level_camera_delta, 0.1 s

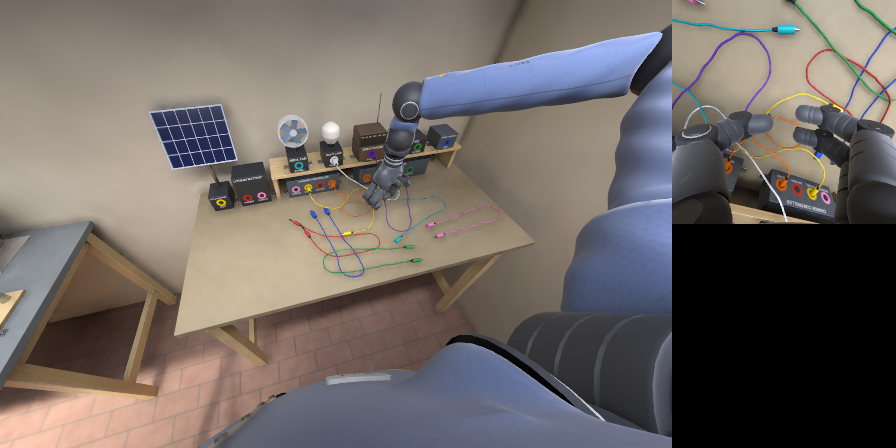R 165 583 611, -6 100 4, -78 -2 -63, 24, tips 0 -24 159, 15 22 160, -15 22 160. Base. Head -15 49. Camera 1561, 0 76 65, 100 0 0

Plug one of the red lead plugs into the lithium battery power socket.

R492533453494491498501t500499500i500500500m500500500 B500500500
